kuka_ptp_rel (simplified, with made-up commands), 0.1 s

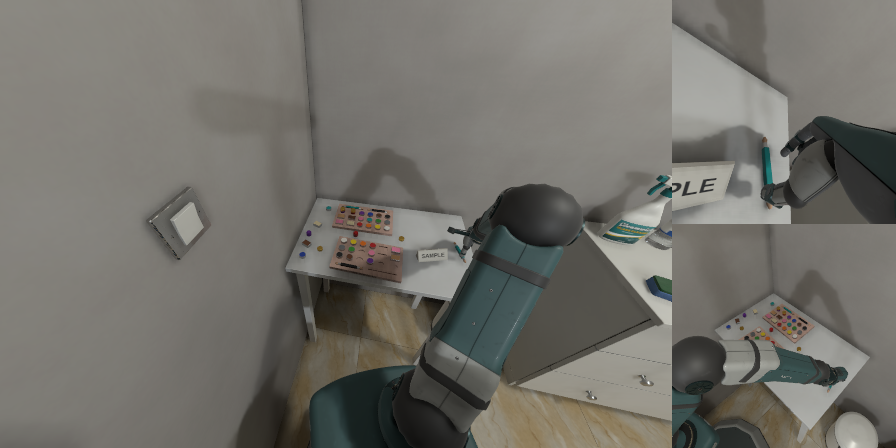R joints 44 33 104 6 0, 500 -409 37, 0 0 -100, 71 -70 0, 30, tips 15 16 125, 15 78 126, 7 43 74. Torso joints 530. Base. Camera 21 160 687, 72 -11 -68, -15 -99 0

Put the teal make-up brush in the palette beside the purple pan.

PTP_REL {A1 0.00, A2 0.65, A3 -0.05, A4 -0.61, A5 0.01}
GRIP(30.5)
